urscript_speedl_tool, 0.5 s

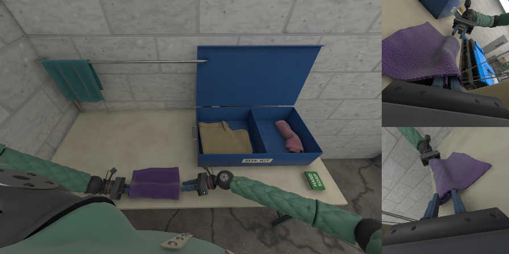R -32 809 305, -94 34 -2, 14 46 88, 30. L -265 825 293, 94 33 2, 18 -47 -86, 10. Base. Head 20 49. Camera 859, 0 76 65, 100 0 0

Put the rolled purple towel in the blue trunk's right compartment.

speedl(in_tool([0.050, -0.030, -0.015, -0.16, -0.40, -0.38]), a=5) # right
rq_move(168) # right
speedl(in_tool([0.000, 0.000, 0.000, 0.00, 0.00, 0.00]), a=5) # left
rq_move(238) # left
set_base([0.000, 0.000, 0.000])
set_head([0.00, 0.00])
